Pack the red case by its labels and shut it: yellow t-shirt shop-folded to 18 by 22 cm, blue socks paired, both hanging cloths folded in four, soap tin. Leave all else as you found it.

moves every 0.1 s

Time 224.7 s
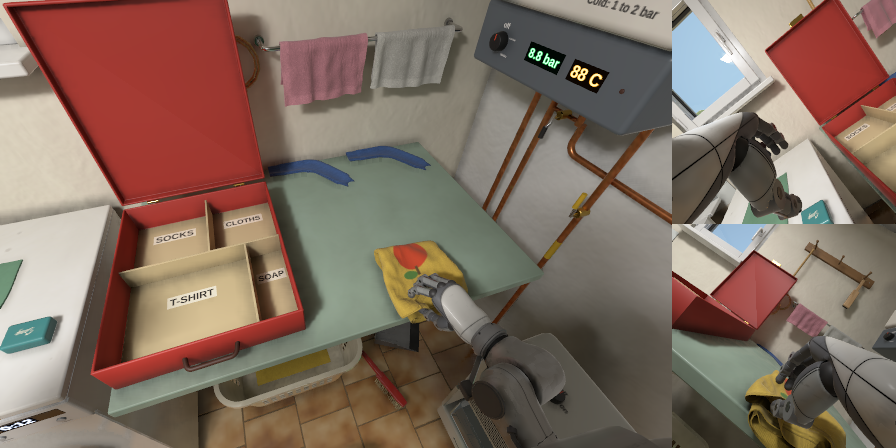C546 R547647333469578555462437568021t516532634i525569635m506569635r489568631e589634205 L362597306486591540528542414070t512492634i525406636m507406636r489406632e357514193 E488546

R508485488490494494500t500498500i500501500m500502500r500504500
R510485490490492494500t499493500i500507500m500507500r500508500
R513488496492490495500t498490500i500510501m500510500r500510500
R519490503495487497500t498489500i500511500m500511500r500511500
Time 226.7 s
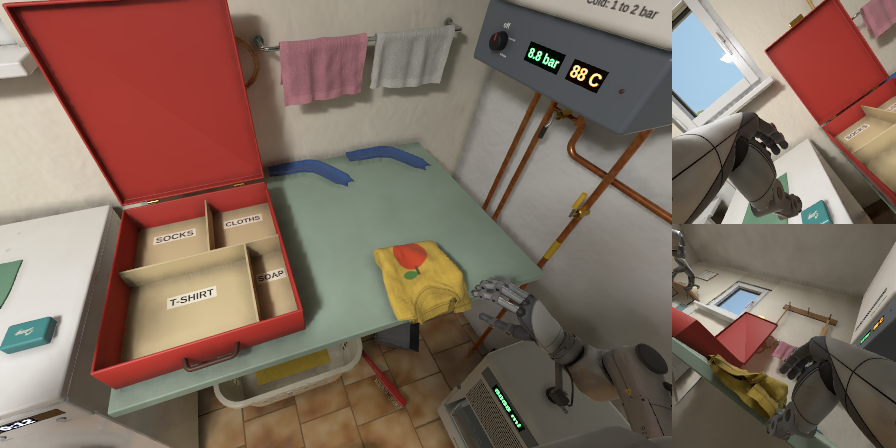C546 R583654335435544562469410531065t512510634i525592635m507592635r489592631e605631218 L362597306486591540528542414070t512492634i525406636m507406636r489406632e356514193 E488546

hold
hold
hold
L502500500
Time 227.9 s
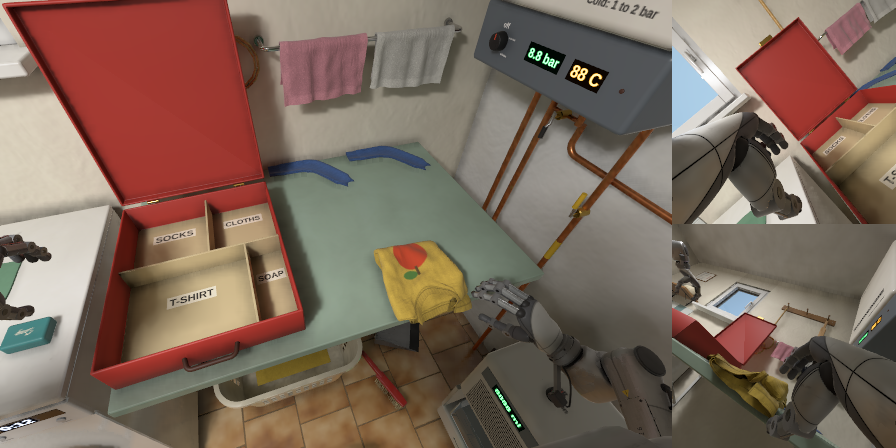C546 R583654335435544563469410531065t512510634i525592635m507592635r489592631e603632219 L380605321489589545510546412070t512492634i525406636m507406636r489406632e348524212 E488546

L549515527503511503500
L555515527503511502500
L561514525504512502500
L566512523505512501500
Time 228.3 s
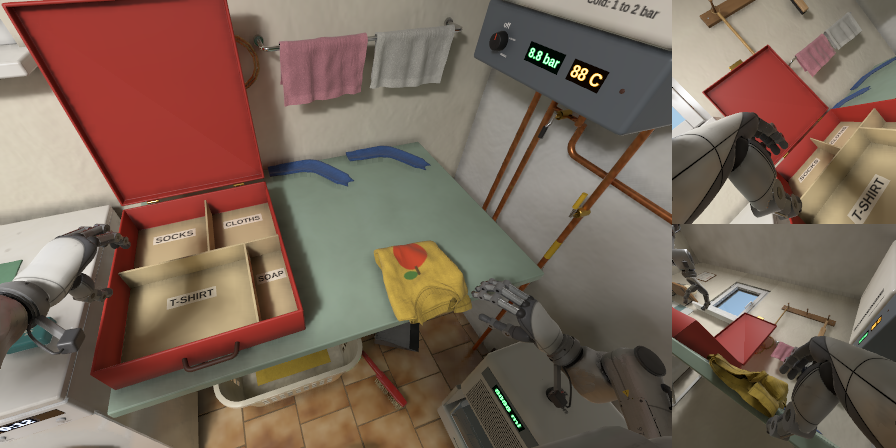C546 R583654334435544563469410531065t512510634i525592635m507592635r489592631e604632218 L405611332494586550493550414070t512492634i525406636m507406636r489406632e345538234 E488546

L569510519506511500500
L572507515506511500500
L574505511506510499500
L574502507506509498500e524552550
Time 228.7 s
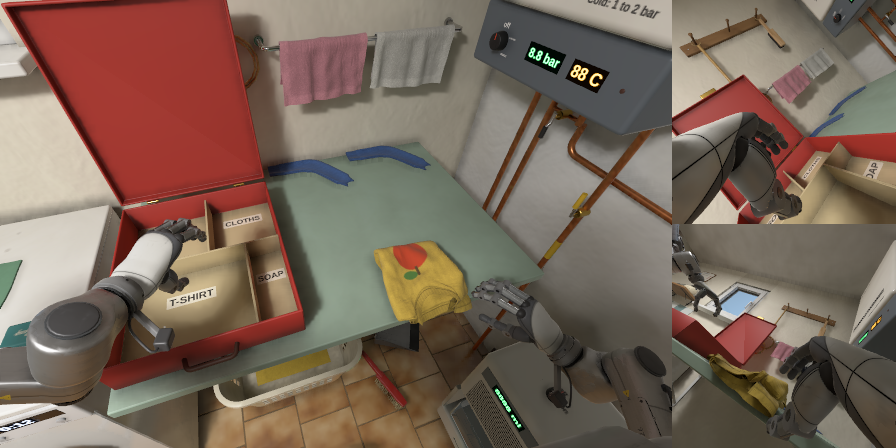C546 R583654334435544563469410531065t512510634i525592635m507592635r489592631e603632218 L437614339503582558481557420070t512492634i525406636m507406636r489406632e350558258 E488546

L572498502506508498500
L570495498506508497500
L567493494505507497500
L562491491504505496500
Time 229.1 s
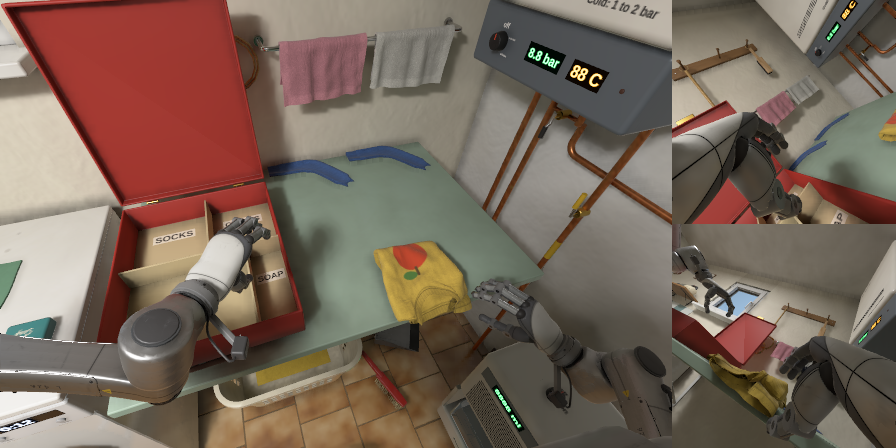C546 R583655334435544563469410531065t512510634i525592635m507592635r489592631e603632218 L467612338512577563476564427070t512492634i525406636m507406636r489406632e365579277 E488546

L558489489504505496500e542540529
L552487488504504496500e541537523
R499499499 L546487487503503496500e540531520
L539487486502503497500e537526515
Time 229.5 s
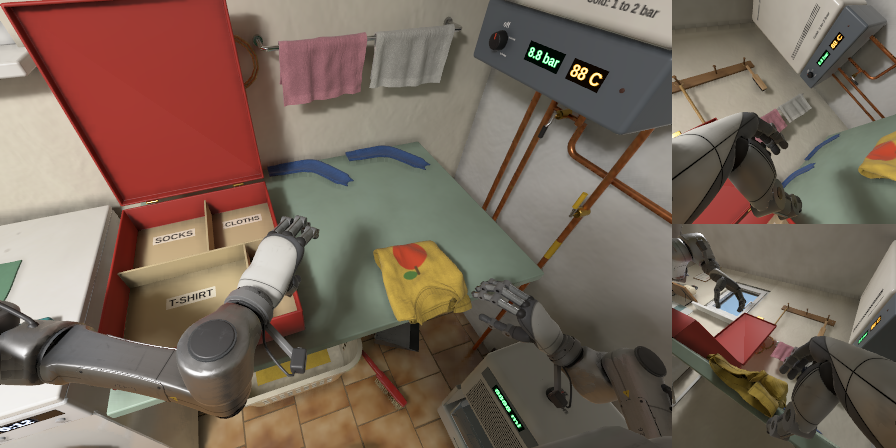C546 R582654334435543563469410531065t512510634i525592635m507592635r489592631e603632218 L488607333520573565476568431070t512492634i525406636m507406636r489406632e383594288 E488546

L532488487502502498500e533522511
L526489488502502498500e529518508
L521491490e523514506
L515493492501501498500
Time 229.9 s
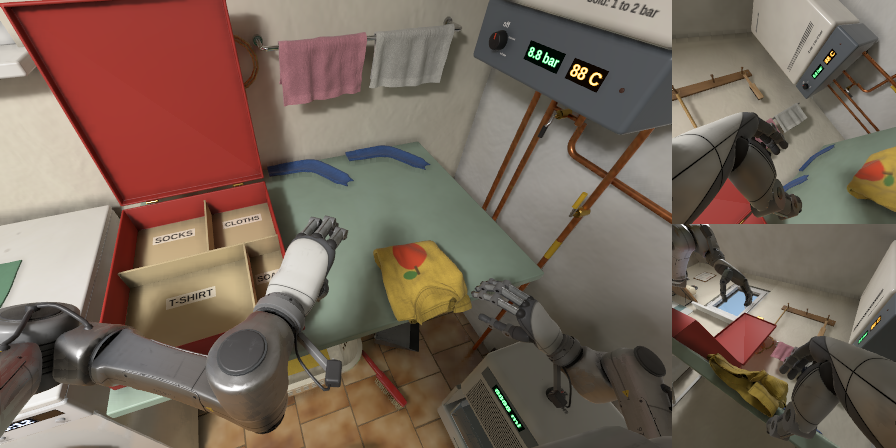C546 R582654334435543563469410531065t512510634i525592635m507592635r489592631e603632218 L499603329523571566476570433070t512492634i525406636m507406636r489406632e396603292 E488546

L509495495
L503498497
L500499498
hold
hold
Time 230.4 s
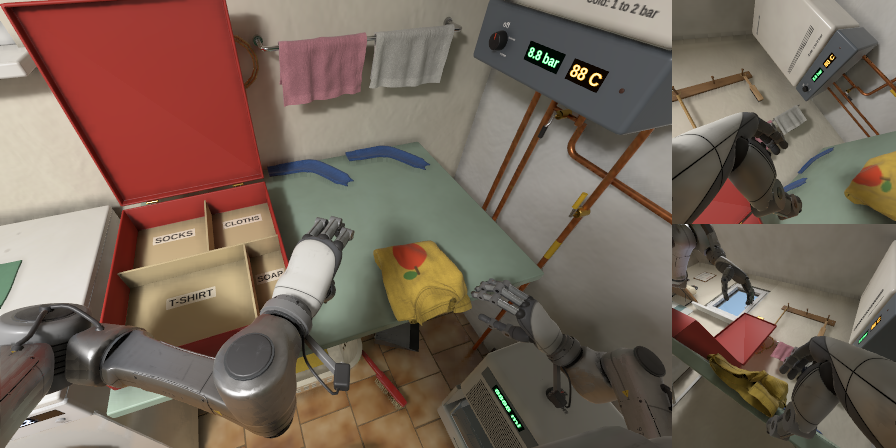C546 R582655334435543563469410531065t512510634i525592635m507592635r489592631e603632218 L501602328524571567476571433070t512492634i525406636m507406636r489406632e399604292 E488546

hold
hold
L498499499
L497499498
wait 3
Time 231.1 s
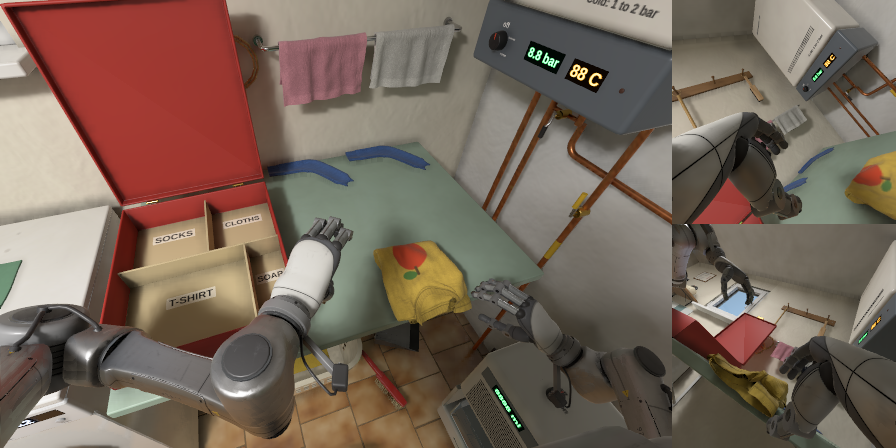C546 R582654334435543563469410531065t512510634i525592635m507592635r489592631e603632218 L501602328524571567476571433070t512492634i525406636m507406636r489406632e399604292 E488546

L513513495503500498500t500501500i500498500m500498500r500498500
L527528490506501495500t499505500i500495500m500495500r500495500e522526490
L532534488507501494500e525528488
L531535489506501494500e524525488
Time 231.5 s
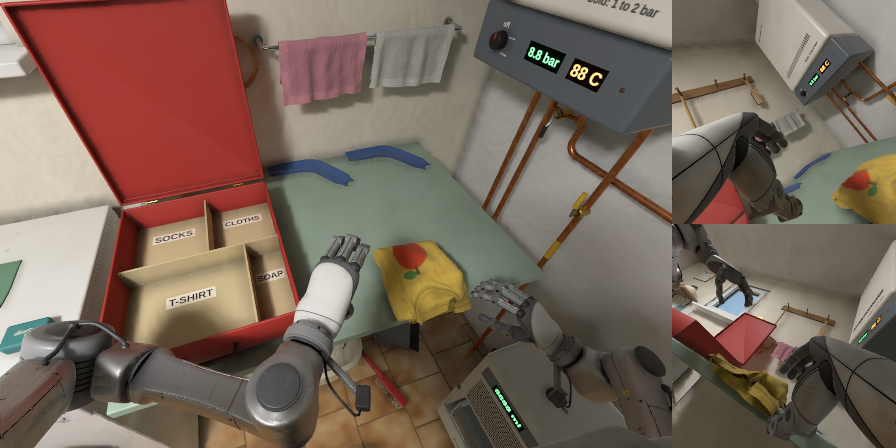C546 R582654334435543563469410531065t512510634i525592635m507592635r489592631e603632218 L510611325528565571480576439077t511496634i525402636m507403636r488402632e406613289 E488546

L530536490506501494500t500501500e523523487
L529537491506501494500e523520488
L527539493507501495500e524518489
L526540494507501497500e524516490
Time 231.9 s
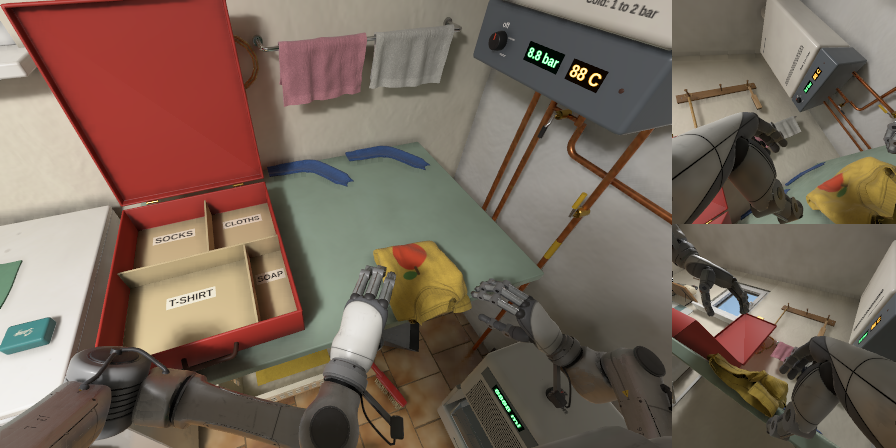C546 R582655334435544563469410531065t512510634i525592635m507592635r489592631e603632218 L523627322533554577486584447079t511497634i525402636m507402636r488401632e417622283 E488546

L525540495506501499500e526514492
L524539495505501501500e527512493
L522539496505501502500e527511492
L520537497505501502500e526509492
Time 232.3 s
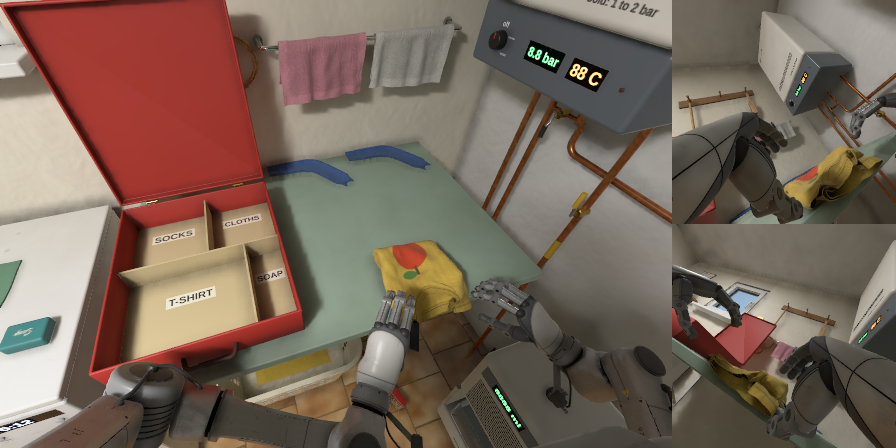C546 R582654334435543563469410531065t512510634i525592635m507592635r489592631e603632218 L534644320534547582486588455079t511497634i525402636m507402636r488401632e428628279 E488546

L515530498504500502500e522507493
L510523498503500502500
L505512499
hold
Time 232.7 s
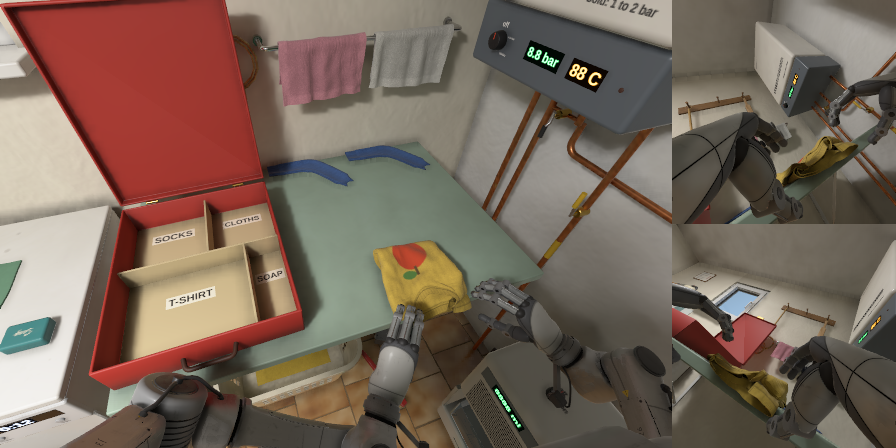C546 R582654334435543563469410531065t512510634i525592635m507592635r489592631e602632218 L539655320533543584484590460079t511497634i525402636m507402636r488401632e435630277 E488546

hold
hold
R494501502t500497500i500503500m500503500r500503500 L503499505
R488503506t499494500i500506500m500506500r500506500e498503505 L507499511
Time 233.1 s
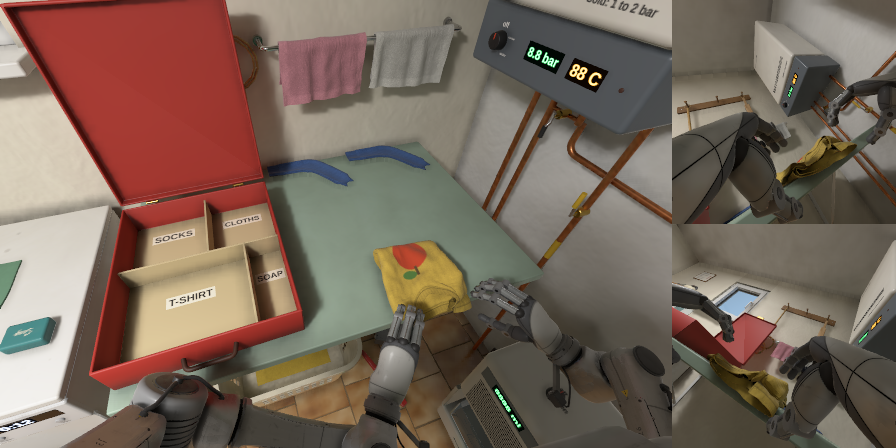C546 R581655335435543563469410531066t512510634i525592635m507592635r489593631e602632219 L539655321533544584484590459079t511497634i525402636m507402636r488401632e436630277 E488546

R486505507t499493500i500506500m500507500r500507500e497503506 L508499514
R486504507 L508499514
R485502507r500502500 L508498514
R484500508 L509498515
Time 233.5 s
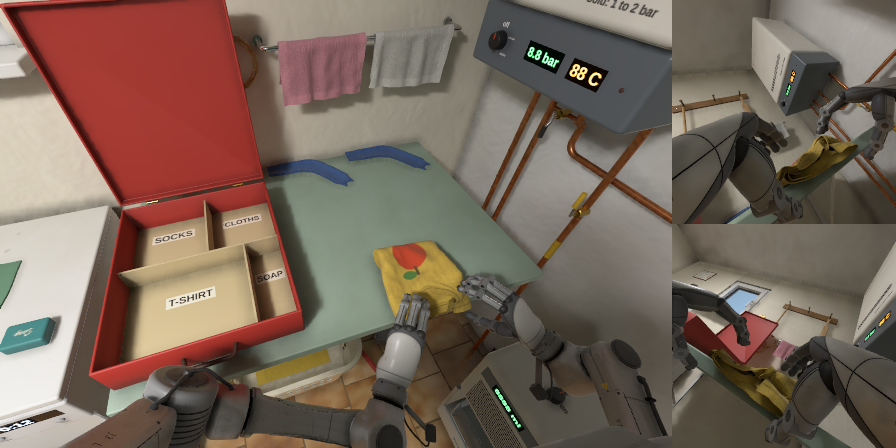C546 R575657338435543563469410531079t511503634i525598635m507599635r489599631e600634221 L544655327533544584484590459079t511497634i525402636m507402636r488401632e440629279 E488546

R485499508 L508499516
R487498508i500499500m500498500r500499500 L508498514t500498500i500501500m500502500r500501500
R491493504t500499500m499500500r500497500 L505495509t500496500m500501500r500502500
R495488501t500506500i499495500m500498500r500494500 L501491503t500489500i499505500m500503499
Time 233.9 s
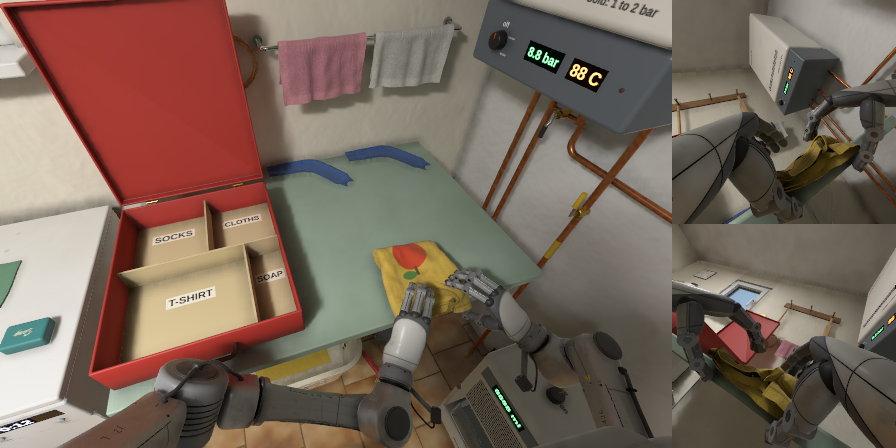C546 R570656342435544562469410531081t510501634i525597635m507598635r489598631e599635223 L547654333533544584484590459078t511497634i525402636m507403636r489402632e444627281 E488546

R498485499t501519500i499490500m500495499 L499489500t501482500i499508500m500504499
R498485500t501515501i500494501m500497500 L498487500t501476500i499509500m500505500r500505500e498495507
R498486500t501516500i500495500m500496500r500496500 L497485499t502466498i500512500m500506500
R499484500t501520500i500497500m500497500e507495500 L497483498t503459497i500511500m500506500
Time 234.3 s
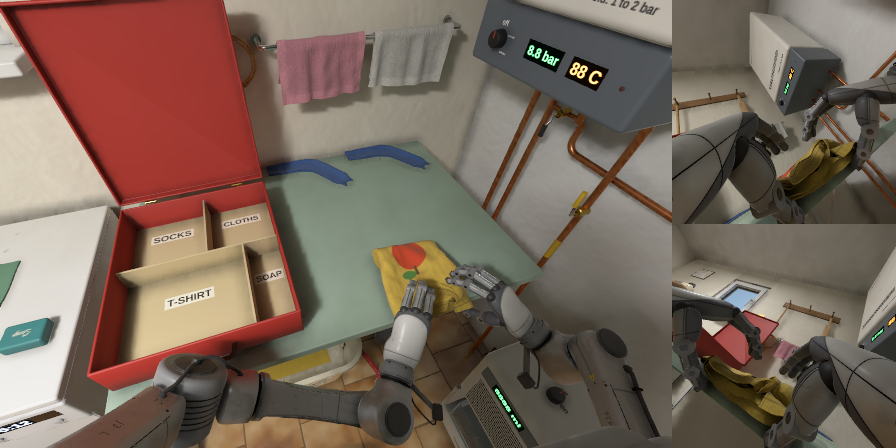C546 R569652341435544562470410532080t510497633i525590636m506594635r489593631e599634220 L547652333533544583484590459077t510504633i524412636m507408635r489406632e442626281 E488546

R500482499t502524501i500496500 L496481497t503457497
R498486500502500499500t502524500i500496500m500496500r500498500 L495479497501500501500t503460498i500502500m500501500
R496493504t502523499i500494499m500495500r500496500 L491490504t503464494i500506498m500506499r500502500
R496500510t501519497i500491498m500492499r500494500 L494500508t498511501i501496500m500504501r500508500
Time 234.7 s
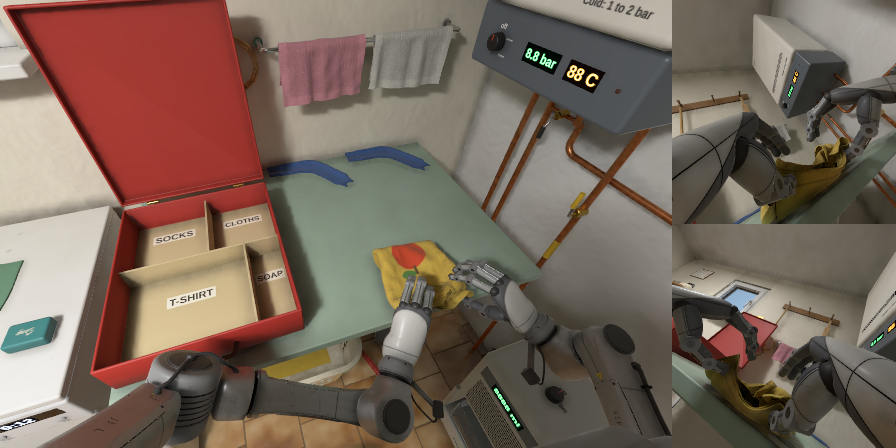C546 R570647343436544563469410531050t514521634i524584636m506589635r489589631e603633222 L546647335533544584485590459033t516465631i524420635m507412635r489407632e441625285 E488546

R497502509t499493500i500503500m500498500r500499500 L496502508t496521503i501492500m500500501r500504500
R497501506 L496501505
R496499505 L495500504i500495500m500497500
R496499505 L494500505t499504500
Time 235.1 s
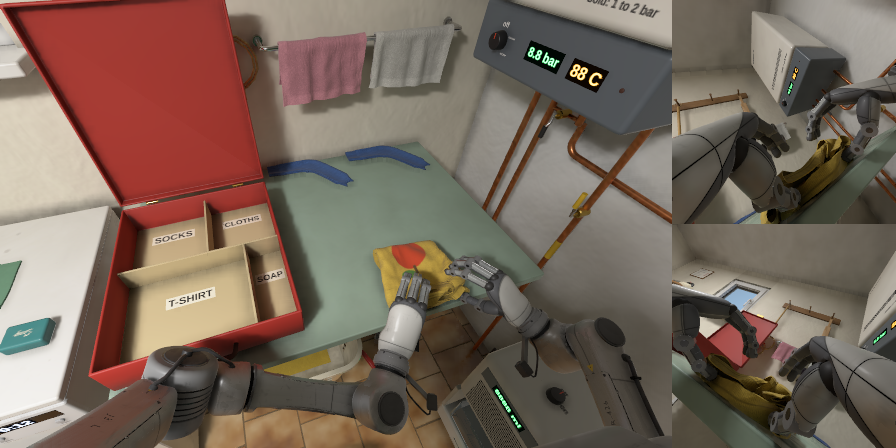C546 R568648346435544563469410531056t513515634i524587636m506587635r489588631e602634225 L544647337533544584484590459056t513485634i525413635m507413636r489412632e439624285 E488546

R497500503
R498500501
hold
hold
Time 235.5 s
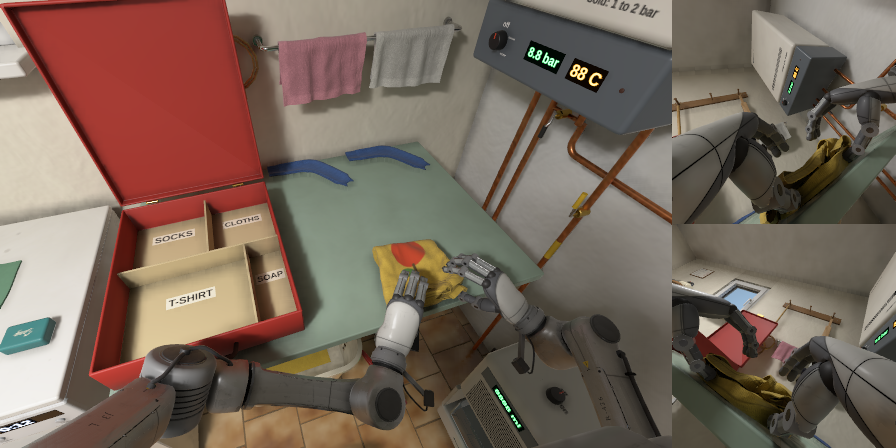C546 R568648347435544563469410531057t513514634i524587636m506587635r489588631e602634226 L543648338533544584484590459057t513486634i525413635m507412635r489412632e439624285 E488546

Lt500501499
hold
R499498499
R498498498
Lt500500501
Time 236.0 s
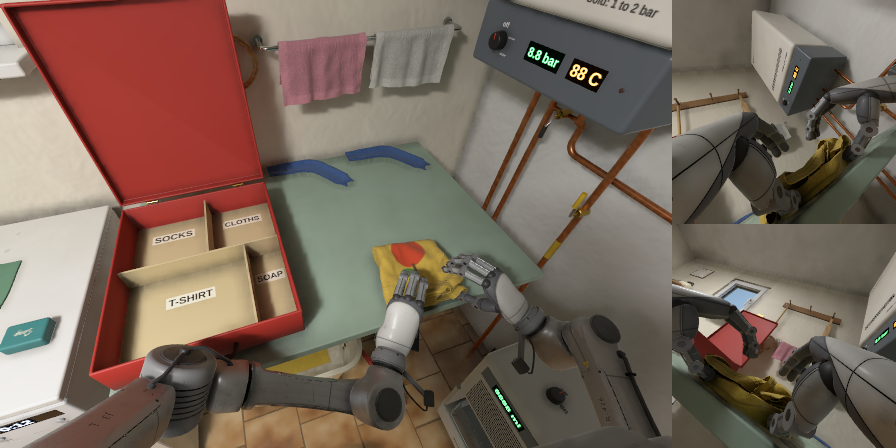C546 R567648347435544563469410531057t513514634i524587636m506587635r489588631e602634225 L543648338533544584484590459058t513486633i525413635m507412635r489412632e439624285 E488546

L499499499
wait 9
Lt500501499
hold
hold
hold
hold
R499499501494500498500 L499500501494500498500
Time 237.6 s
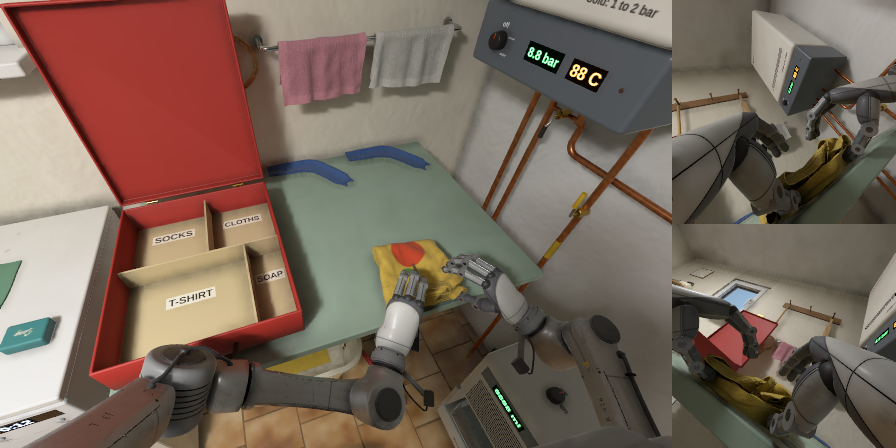C546 R567648347436544562469410532057t513514634i524587636m506587635r489588631e602634225 L543648338533545583484590458058t513486633i525413635m507412635r489412632e439624285 E488546

R498499503488500496500 L498500503488500496500t500500501
R498500504486500495500e536478505 L497500504486500495500e493500500
R497500505486500495500 L496501505486500495500e493499501
R497500505486500495500 L496501505486500495500e493500500
